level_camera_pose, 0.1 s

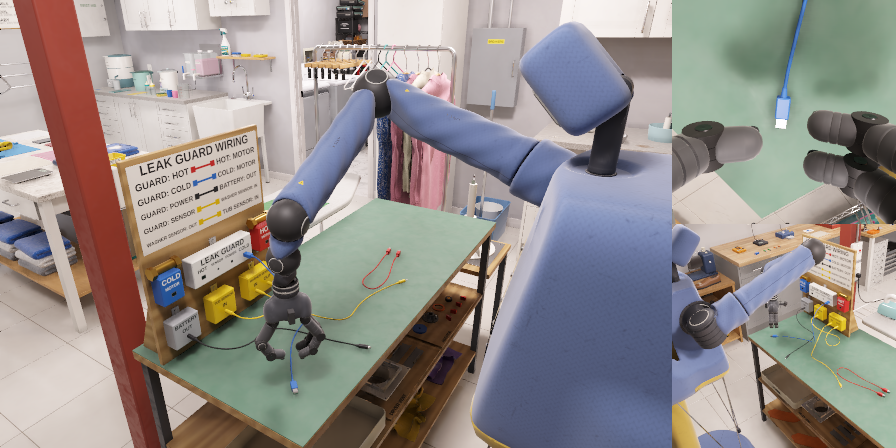R -125 746 912, 1 100 0, 95 0 30, 28, tips 0 -26 159, 15 24 160, -15 25 160. Base. Camera 843, -1 40 91, 100 2 0
R469687478501600500595500530028t500500500i500500500m500500500 B500500500

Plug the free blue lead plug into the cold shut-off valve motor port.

R469687478500600499596500529028t500501500i500499500
